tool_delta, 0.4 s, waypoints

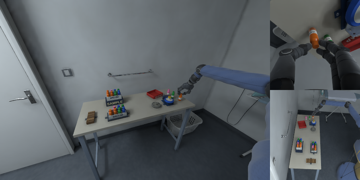R 537 503 926, -9 88 46, -97 -19 17, 17, tips 0 -22 177, 15 20 178, -15 15 178. Base. Head -19 26. Camera 599, 0 44 90, 100 1 0

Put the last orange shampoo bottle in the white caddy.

R492504482500499500483t500504499i500496499m500499500 B500500500
